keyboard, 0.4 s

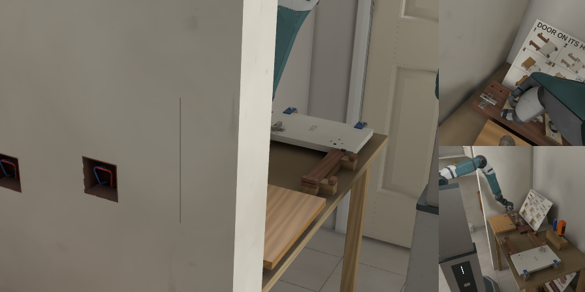R -69 729 1311, -14 95 -26, -88 0 47, 11, tips 15 28 124, 16 66 126, 6 44 74. Base. Camera 825, 1 41 91, 100 -2 0

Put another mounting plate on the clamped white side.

> a6 f6 s4 x1
